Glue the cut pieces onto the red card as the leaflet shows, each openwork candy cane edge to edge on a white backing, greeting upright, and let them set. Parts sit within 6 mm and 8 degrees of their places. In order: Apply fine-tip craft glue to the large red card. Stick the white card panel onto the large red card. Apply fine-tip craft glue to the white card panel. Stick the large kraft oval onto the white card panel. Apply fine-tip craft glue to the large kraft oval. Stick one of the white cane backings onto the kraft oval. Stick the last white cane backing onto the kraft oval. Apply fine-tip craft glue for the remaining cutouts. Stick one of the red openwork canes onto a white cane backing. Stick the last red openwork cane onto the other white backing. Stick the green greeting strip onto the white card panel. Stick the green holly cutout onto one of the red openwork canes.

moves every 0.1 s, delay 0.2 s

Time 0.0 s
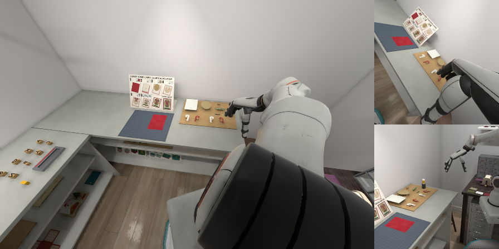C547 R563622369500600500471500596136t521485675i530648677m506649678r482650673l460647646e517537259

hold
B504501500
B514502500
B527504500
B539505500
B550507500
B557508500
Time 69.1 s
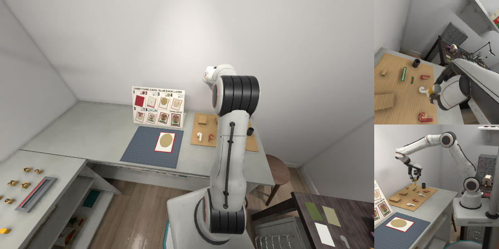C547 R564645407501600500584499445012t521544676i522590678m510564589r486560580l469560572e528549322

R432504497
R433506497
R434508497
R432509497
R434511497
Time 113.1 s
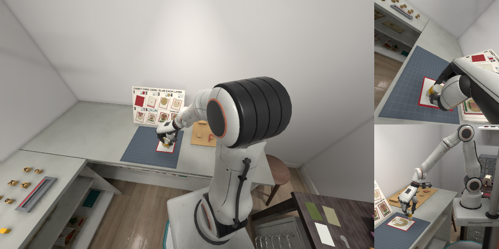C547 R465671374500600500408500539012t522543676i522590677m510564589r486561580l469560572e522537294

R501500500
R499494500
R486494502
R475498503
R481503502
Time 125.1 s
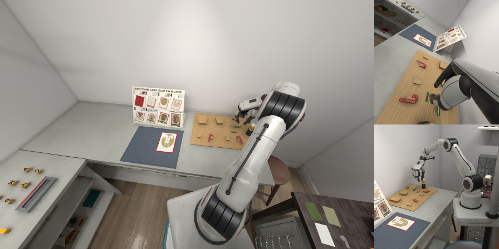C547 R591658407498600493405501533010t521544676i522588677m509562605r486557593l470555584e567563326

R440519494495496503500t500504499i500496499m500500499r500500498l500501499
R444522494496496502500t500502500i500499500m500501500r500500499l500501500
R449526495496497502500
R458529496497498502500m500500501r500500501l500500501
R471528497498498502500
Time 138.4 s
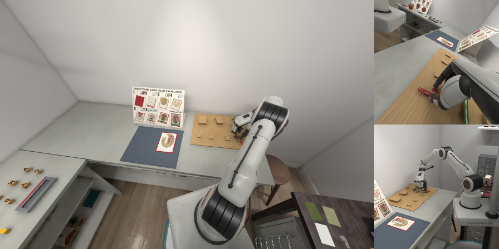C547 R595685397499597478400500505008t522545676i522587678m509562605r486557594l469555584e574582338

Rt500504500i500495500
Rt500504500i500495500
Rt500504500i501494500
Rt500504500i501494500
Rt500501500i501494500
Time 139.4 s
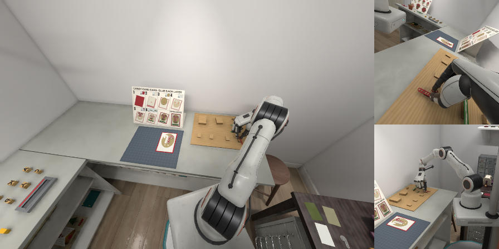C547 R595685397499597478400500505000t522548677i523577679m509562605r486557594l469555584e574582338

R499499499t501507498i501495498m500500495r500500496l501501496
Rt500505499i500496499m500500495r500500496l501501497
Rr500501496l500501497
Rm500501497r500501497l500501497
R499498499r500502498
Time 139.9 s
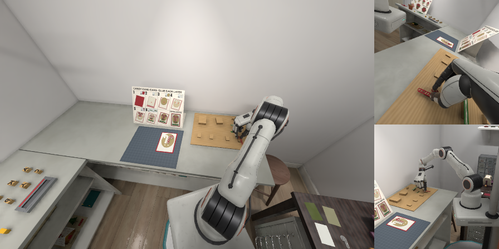C547 R595685397499597478400500505000t521549677i523578678m509562598r486557588l470557579e574582338

R499493499
R497486499
R489478499
R477473500
R459473501500501500500
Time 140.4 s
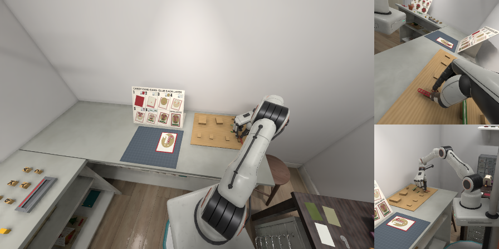C547 R595683397499597478400500505000t521549677i523578678m509563595r486559584l470558576e573581337

R445477501t501506498i501494498
R437482501499502500500i501495498
R437486502i501494498m500500499r500500499
R435490502500502501500t500508498i501493498m500500497r500501498l500500499
R434492501501502501500i501492497m500501496r499501497l500501498
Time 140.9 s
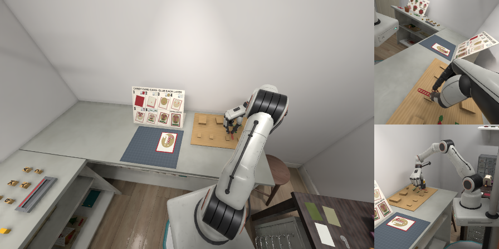C547 R575671398500598478400501506000t521549677i523578678m509563595r486559584l470558576e560566333

R435494501501502501500t500509498i501491497m500501496r499501497l500501497
R435495502501502501500t501511497i502490496r499501497
R434498502500502502500t501511497m500500498r500501498
R435499502501502502500
R434501502501502501500r500501499
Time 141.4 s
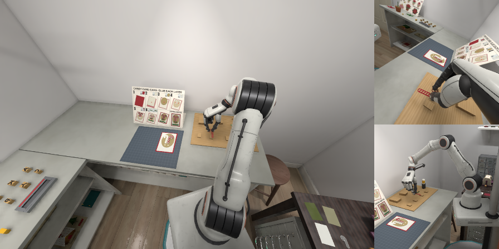C547 R536667399500597477400502509000t521549677i523577678m509564591r485560581l469559573e544556329

R434502502501502501500
R435505501501502501500
R435507502501503502500
R435509502
R437512502502502501500
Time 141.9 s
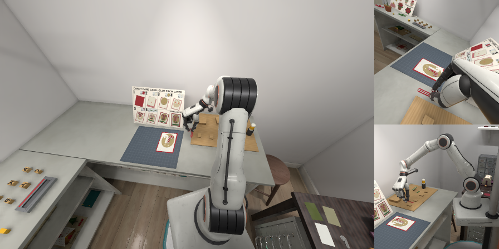C547 R504668400499597477401502512000t522549677i524577678m509564590r486561580l469559573e531553328

R439515502502502501500
R444518502
R456522502502502502500
R470523501
R483519501
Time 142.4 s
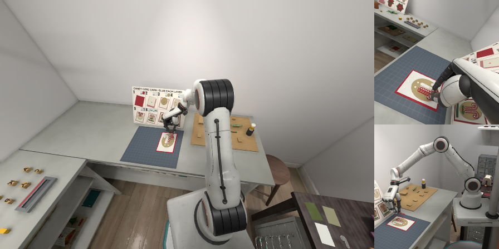C547 R467675401499597477401502515000t522549677i524577678m509564589r486561580l469559573e518557332

R493513501501501501500
R499506501
Rt500509497i501492497l500501500
Rt500506498i500495499
Rt500505499i500496499m500499502r500499502l501499502
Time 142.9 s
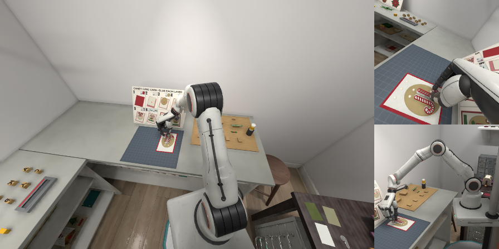C547 R458684402497597477401501517000t522549677i524577678m509564589r486561580l469559573e513561335

Rt500505499m500499503r500499503
R501500499m500499504r500499503l501498503
R501502499500498500500r500499502
R501506499500496500500
R500508499500495500500
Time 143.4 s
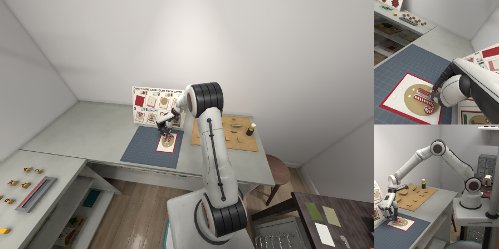C547 R458684402497597478401501517000t522549677i523577678m509563592r486560583l469558575e513561335

R500507498
R501504499
R501502499m500500501l501500501
Rt500506498i501494498l501500500
Rt500507498i501493498m500500499r500501498l501501499
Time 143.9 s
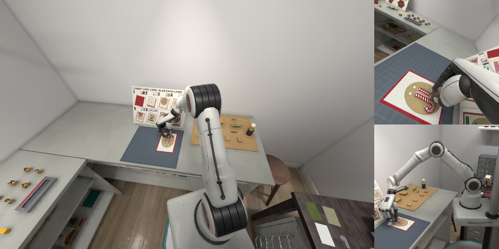C547 R458687402498597477401501511000t522549677i523578678m509563594r486559584l469557576e513564337

Rt500508497i501492497m500501497r500501497l500501498
Rt500510497i501490497m500501496l500501498
R501500499m500501497r500501497l500501498
Rt500510498i501492497m500500499r500500499l500500499
Rt500505499i501498498m500500503r500498503l501498503
Rt500501500i500504500m500498510r500497510l501497508
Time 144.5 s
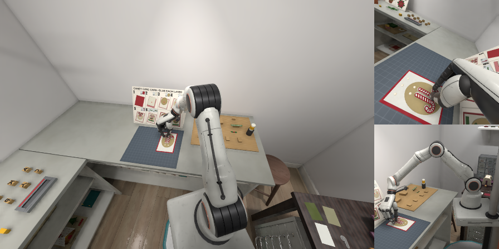C547 R458687402498597477401501511000t522549676i523578678m509564591r486560580l469559573e513564337

Rt499499500i499506500m500498512r500498507l501498510
Rt499498500i499506500
Rm500499505r500500503l500500503
Rt499498500m499500503l501500502
Rr500500503
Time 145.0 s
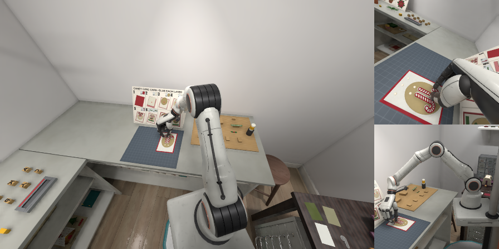C547 R458687402498597477401501511002t522550676i522584678m509562603r486557589l469556583e513564337

Rr500500503
R501501499t499498501
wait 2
R501496499
R502489499t499493500i499503500
R508478501t500489500i499509500
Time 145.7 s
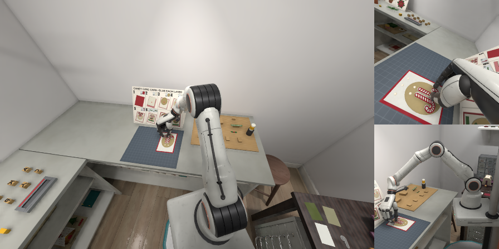C547 R458687402498597478401501511003t522549677i522585678m508562606r486557594l470556585e513564337

R517471502501500500500t500487499i499514500
R533469505502500500500t500485500i499517501
R547472507502500500500t500484500i499518500
R557478509502499500500t500485500i499515500
R561482509502499500500
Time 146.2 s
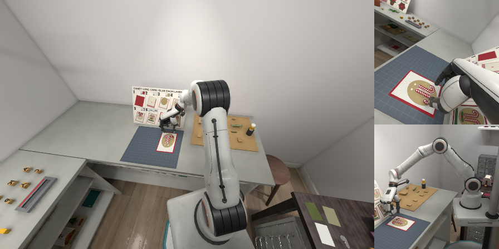C547 R468675403498598480401500511029t521532677i522601678m508562606r486557594l470556585e517558332

R562486510502499499500i500504500
R563489510502500499500
R562491510502500499500
R562493510503499499500
R564495510503499498500
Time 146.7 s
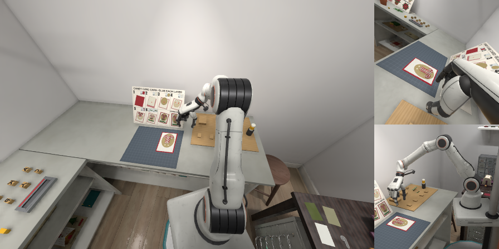C547 R497667409497599485401499511047t521519676i521613678m508562606r486557594l470556585e530554329

R563496509502499498500
R564498510502499498500
R562499510503499499500
R564501510503500499500
R563502509503500499500
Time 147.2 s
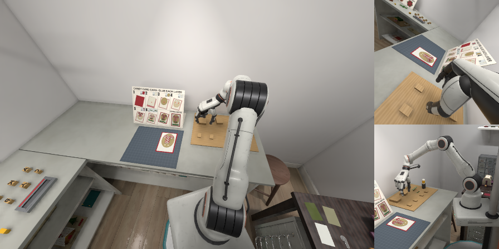C547 R534664415498600492400499510047t521519676i521613678m508562606r486557594l470556585e543558331

R562504509503499498500
R563505510503499498500
R561507510503500499500
R560510509503500499500
R557513508503499498500
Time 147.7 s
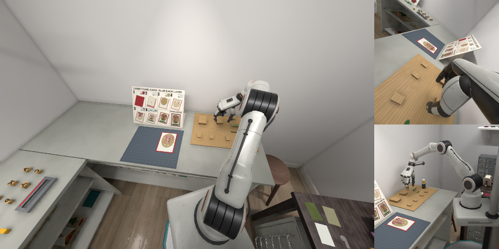C547 R568666421498600498400499509047t521519676i521613678m508562606r486557594l470556585e558568337

R553516508503499498500
R541519506
R529520504502500499500
R516517503
R506512501
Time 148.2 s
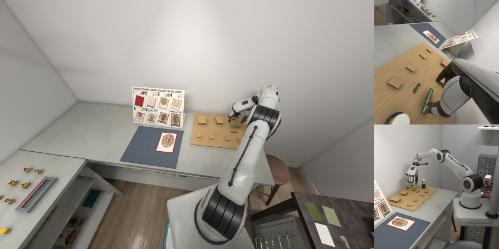C547 R595675426499600502400498508047t521519676i521613678m508562606r486557594l470556585e573589342

R501506500
hold
hold
hold
R499502499500500499500
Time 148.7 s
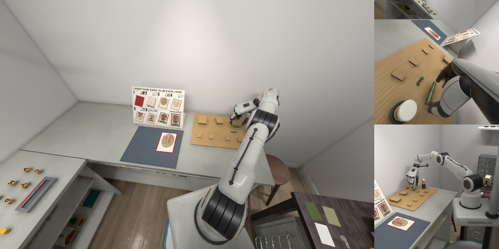C547 R598679427499600503400499508047t521519676i521613678m508562606r486557594l470556585e575596343

R498504499
R498505499501500499500
R499505499
hold
hold
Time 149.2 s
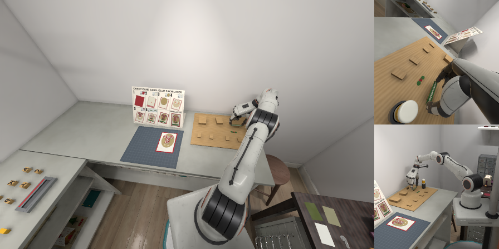C547 R598681427501600503400500508047t521519676i521613678m508562606r486557594l470556585e575595343

hold
Rt500507500i500495500
hold
Ri500495500
R499500498t501500500i500495500
Ri500499500
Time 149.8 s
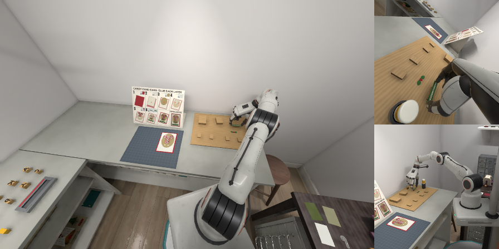C547 R598682427501600504400500508043t521522676i521611678m508562606r486557594l470556585e575595343

Rt501504500i501496500m500500498r500500499l500500499
R500499499t500508499i501493499m501499495r500500496l500500496
Rt501509499i501492499l501500496
Rm500500495r500500496l501501496
Rm500500495r500500496l501501496
